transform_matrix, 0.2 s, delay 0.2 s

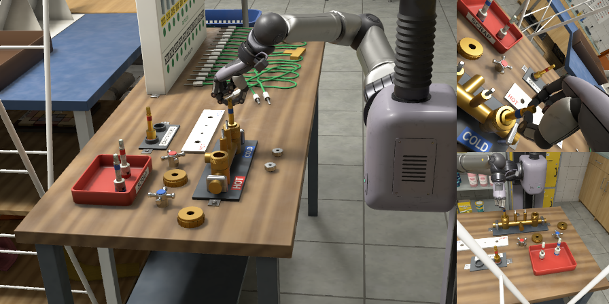R 425 -225 923, 0 0 -100, 99 -10 0, 1, tips 15 28 90, 16 46 92, 6 38 53, -8 36 47. Base. Camera 168 1147 1495, 17 -88 -44, -99 -16 -6
matrix: 0.104 0.995 0.000 0.425 0.995 -0.104 0.004 -0.225 0.004 -0.001 -1.000 0.923; gripper: 0.001; thumb: 0.015 0.028 0.090; index: 0.016 0.046 0.092; middle: 0.006 0.038 0.053; ring: -0.008 0.036 0.047
base: 0.000 0.000 0.000

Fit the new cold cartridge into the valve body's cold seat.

matrix: 0.098 0.995 -0.006 0.424 0.995 -0.098 0.000 -0.225 0.000 -0.006 -1.000 0.930; gripper: 0.006; thumb: 0.015 0.025 0.091; index: 0.015 0.050 0.092
